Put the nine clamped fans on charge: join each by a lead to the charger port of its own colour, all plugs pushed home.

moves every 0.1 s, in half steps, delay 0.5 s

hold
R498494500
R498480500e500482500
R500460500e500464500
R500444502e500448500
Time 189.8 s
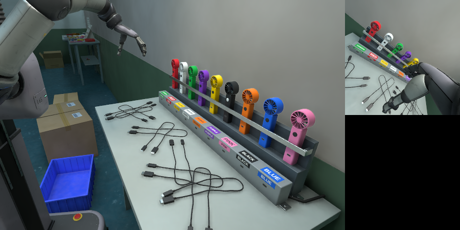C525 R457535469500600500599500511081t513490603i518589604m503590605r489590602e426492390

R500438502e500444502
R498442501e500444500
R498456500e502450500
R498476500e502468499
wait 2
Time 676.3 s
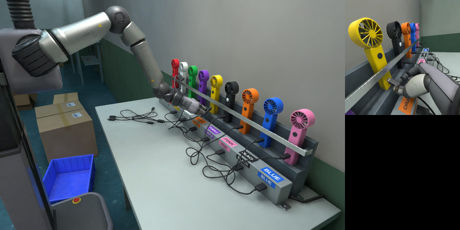C525 R533588449573554542550500413002t513527605i513548606m505536561r492534554e450504450

R500488507496508509500m500500497r500500498
hold
hold
R500498503t502511497m500500498r500501498
hold
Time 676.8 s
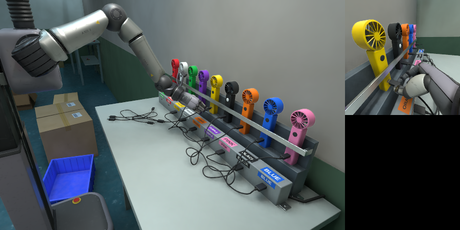C525 R533586450570563533543500410002t512528605i513548606m505537557r492534551e446502454

hold
Rt503517494i503482493m500501500r500501499
R502498504503498500500t504525489i505475487
R503498502504498501500t504525489i504474487m500501500
R504500505t504525489i503473486m500500499r500501499
R505500506503500502500m500500499
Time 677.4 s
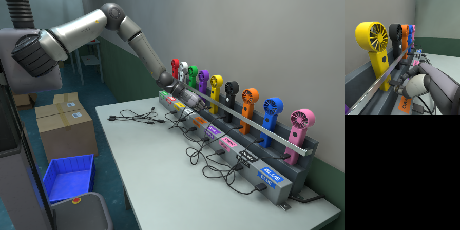C525 R533585450569565531541500409002t512528605i513548606m505537554r492535548e445502455

Rt505525489i505474487
R505498506
R507498508503500500500
hold
R508498509
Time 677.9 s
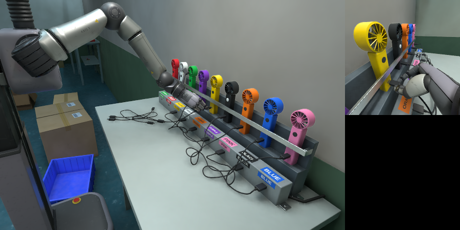C525 R533585450569565533541502409001t512529604i513548606m505538553r492536547e445501454

hold
R510500510
hold
hold
R508500509
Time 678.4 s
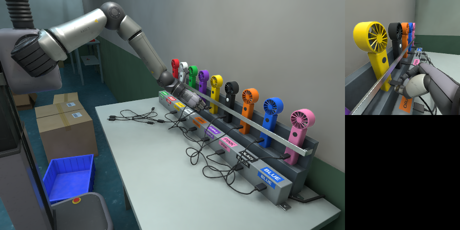C525 R533585450568565533541504409001t511529604i513548606m505538553r492536547e445501454

hold
Rt508524490
hold
Rt509532483i508466479
Rt508534481i508464477
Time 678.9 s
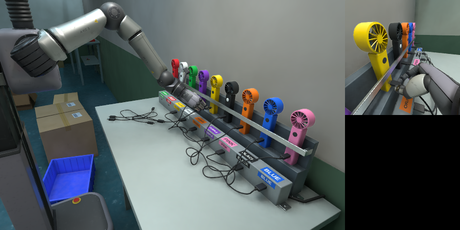C525 R533585450568565533540504409001t510529604i513548606m505538553r492536547e446501454

R510500510t508534481
hold
R512500511
hold
R513502512
hold
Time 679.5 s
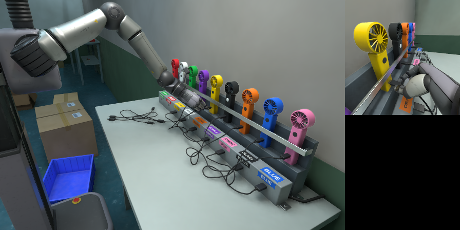C525 R533585450568565533540504409001t511530604i513548606m505538553r492536547e446501454

R513502512
hold
R512502514
R512502514
Rt511533482i509464477
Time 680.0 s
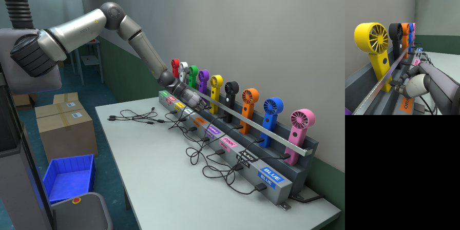C525 R534585450568565533540504409000t511530604i513549606m505538553r492536547e446502454

hold
hold
Rt511537476i511460470
R514502515t510539475i511459469
hold
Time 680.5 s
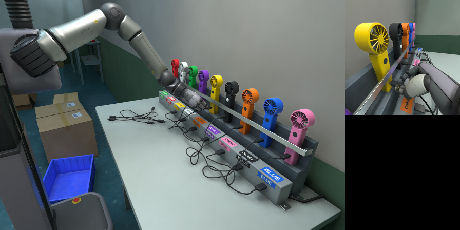C525 R534585450568565533540504409000t510530604i513549606m505538553r492536547e446502454

R514502515t510537476i511458468
R515502514t510535477i512456467
R516502515
Rt510533479i513454466
R516502515t507535477i511455468
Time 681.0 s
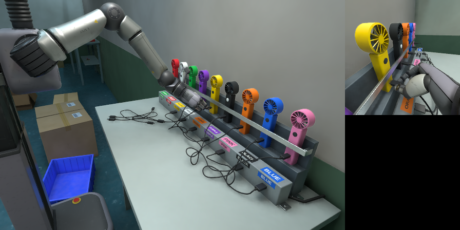C525 R534585451568565533540504409000t512532603i513550606m505538553r492536547e446502454

hold
hold
hold
R509502512
hold
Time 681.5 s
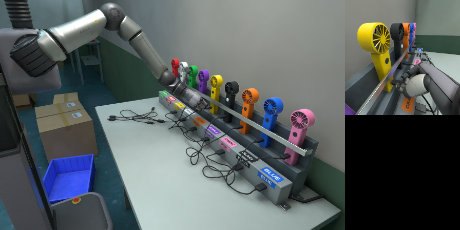C525 R534585451568565533540504409000t512534602i513552606m505538553r492536547e446502454

hold
Rt510528482i510454471
Rt510526484i510456474
R507502510t509524486i509457476
Rt509523487i509458477
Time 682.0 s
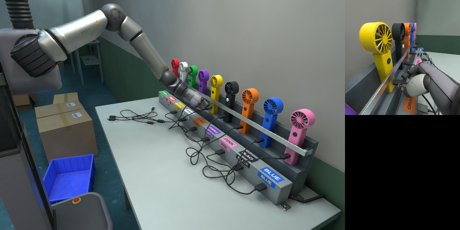C525 R535585452569565533540504409000t507538601i512555607m505538553r492536547e446502454

Rt509522487i509459478
R506502509t508522488i508460479
Rt508521489
Ri508461480
hold
hold
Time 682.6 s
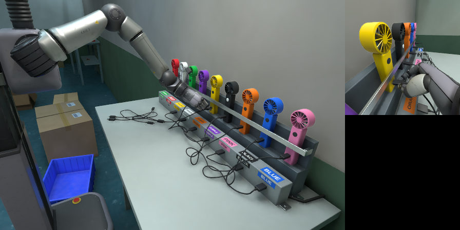C525 R535585452569565533540504408000t507538601i512555607m505538553r492536547e446502454

R506500512t508521489i507463481
R505500514
Rt508521490i507463482
R504498515t508520490i507464482
hold
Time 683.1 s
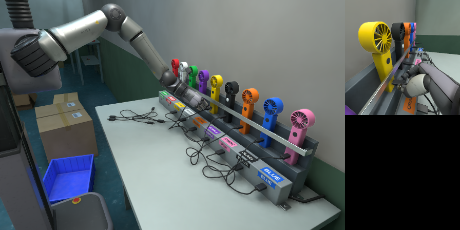C525 R535585451569565533540504408000t507536602i513554607m505538553r492536547e446502454

R502500517
hold
hold
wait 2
R503500512500500500500t506518492i506466485
R502500514500502500500t506516493i506468486
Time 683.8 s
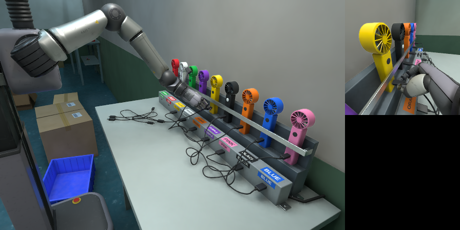C525 R535585452569565533540504408000t508536602i512554607m505538553r492536547e446502454

R500500513500506500500t506515494i506470488
R502502511500506500500t505515494i505472489
R500502510500506500500t504515494i505473489
R501502508500504500500t504515494i505474490
Rt504514494
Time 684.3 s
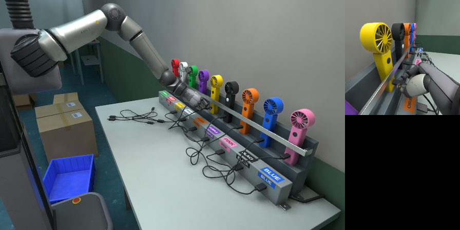C525 R535585452569565532539504408000t509535602i513554607m505538553r492536547e446502455

Ri505475490
hold
hold
Ri504477491
R504500508
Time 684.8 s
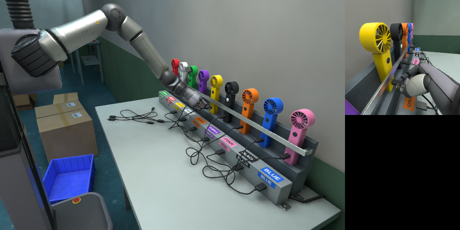C525 R534585452570565528535503406000t510533603i512553607m505538553r492536547e446502455

R502500504
R502500501t502512496i501482494
R500500497t501504499i500494499
R499500494t499499500i499501500
R498500493t500498500i501502500
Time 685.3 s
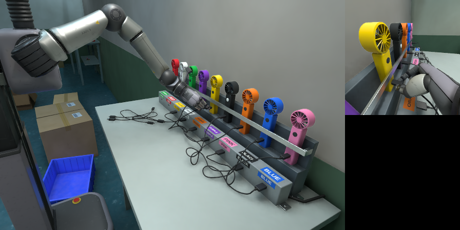C525 R534585452570565528534504406000t510532603i513552607m505538553r492536547e446502455

Rt500497500i500503500
R495498496t501496500i500504499
R490492497t502489500i499507498m500499504r500499504
R480482493t502491501i499505499m500500505r500497505
R470474490500502500500t501496500i499500499m500500505r500498506
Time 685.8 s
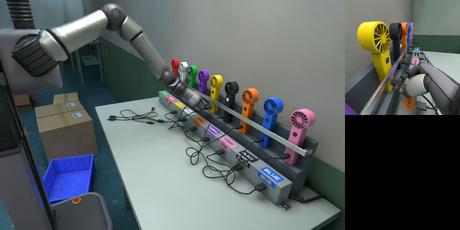C525 R534585451570565529535504406002t510531604i514553607m505538553r492536547e446502454

R455474486500512500500t501496501i500502500m500500505r500499505e482462494
R439480481498524499500t501497500e483462490
R414484475497540500500m500499503r500500502e479460492
R392486473496552502500m500500502e469462501
R375490486496556505500m500500502r500500501e472464501
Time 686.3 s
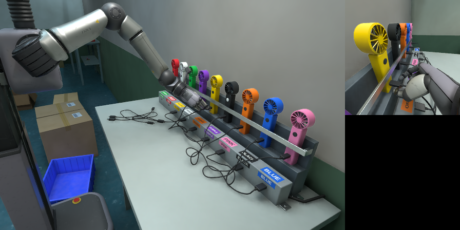C525 R533584450570565529535504406015t512521604i513560606m505537556r492534551e444499455

R367496507496552505500e477474500
R372506536498542503500e489488502
R382514563498534503500e494504511
R393522582499528502500e502522517
R400530592499524502500e510538523
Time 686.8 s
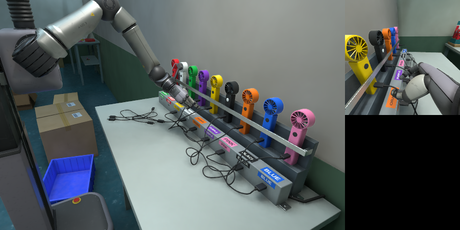C525 R517580445575565511512503401018t512518604i513561606m505536561r492534555e439491454

R417544600499520502500e522562527
R437556603500518503500e531586531
R458574601500516503500e533612535
R473586595500516503500e527626533
R474588573500512500500e515622534
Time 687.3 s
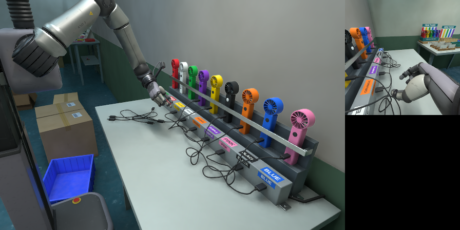C525 R492582454574567489485501401018t512518604i513561606m505537562r492534555e438492456

R473582549500510500500e506606525
R473566525500506500500e506578509
R477548510500504500500e505556504
R486528502
hold
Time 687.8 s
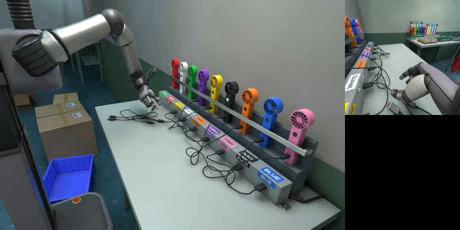C525 R481596475570568479472500404018t512518604i513561606m505537562r492534555e443514463

hold
hold
hold
R510496497t500502500i500496499
R520496493t501508499i501490498m500500498r500500499
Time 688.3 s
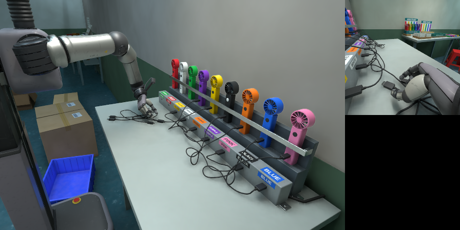C525 R477608479569568476468500405018t512518604i513561606m505537562r492534555e444526465

R530496490500502500500t500503500i500496499m499500500r500500499
R530500490t500499500i499502500r500500501
R522510494i499505501m500500501r500500501
R512520497
R504526498
R498524499
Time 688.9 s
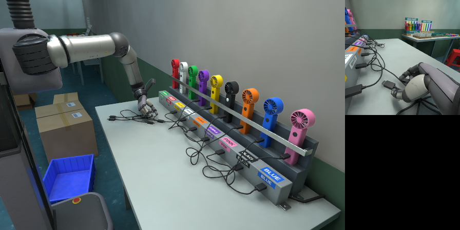C525 R479608479569568476468500405012t513522604i513555605m505537561r492534555e445526464

R498518499t500505499i500495499r500500499
R498512499t500503500i500497500r500500499
R498508499t500504500i500496500r500499500
R497506498t500502501i500497501r500500501
Rt499502500i500496500
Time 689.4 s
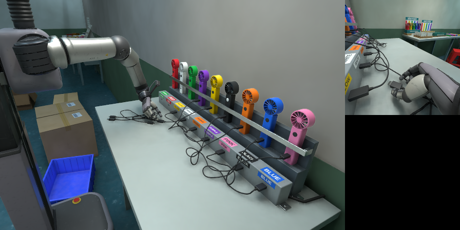C525 R483611477569568476467500406016t513519604i513559605m505536562r492534556e445530464

R498506496t499503500i500495500
Rt499505500i500493500
R500504500502500501500
R500502503t499500500i500496499
R502500504t499508498i501489497m500500499r500500499
